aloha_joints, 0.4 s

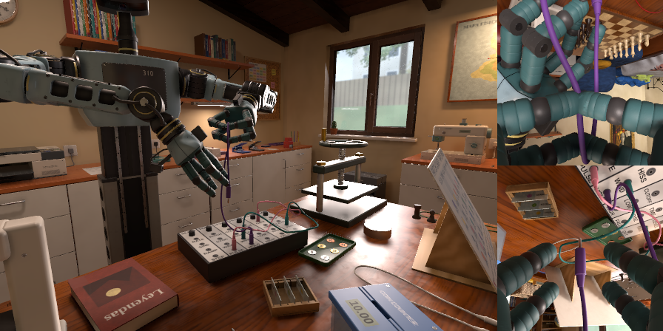R joints 81 28 -96 91 75 -41 -79, 557 32 989, 34 53 -77, -83 56 2, 36, tips 19 -26 131, 19 26 132, -19 27 131, -19 -26 131. L joints 65 57 -72 110 -91 32 75, 544 66 1087, 44 -75 -50, 86 51 0, 0, tips 19 4 107, 19 -6 107, -19 -5 109, -19 4 109. Torso joints 774. Base. Camera 1063 -270 1135, -78 60 -18, 61 79 -1
[1.142, 0.986, -1.263, 1.922, -1.580, 0.567, 1.306, 0.00, 0.019, 0.004, 0.107, 0.019, -0.006, 0.107, -0.019, -0.005, 0.109, -0.019, 0.004, 0.109, 1.413, 0.495, -1.676, 1.587, 1.317, -0.713, -1.370, 0.32, 0.019, -0.026, 0.131, 0.019, 0.026, 0.132, -0.019, 0.027, 0.131, -0.019, -0.026, 0.131, 0.774, 0.000, 0.000, 0.000]

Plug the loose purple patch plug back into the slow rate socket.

[1.140, 0.988, -1.263, 1.923, -1.580, 0.565, 1.305, 0.00, 0.019, -0.008, 0.096, 0.019, 0.011, 0.091, -0.019, 0.014, 0.090, -0.019, -0.015, 0.089, 1.417, 0.349, -1.674, 1.410, 1.373, -0.716, -1.418, 0.25, 0.019, -0.022, 0.130, 0.019, 0.023, 0.131, -0.019, 0.023, 0.130, -0.019, -0.023, 0.130, 0.774, 0.000, 0.000, 0.000]
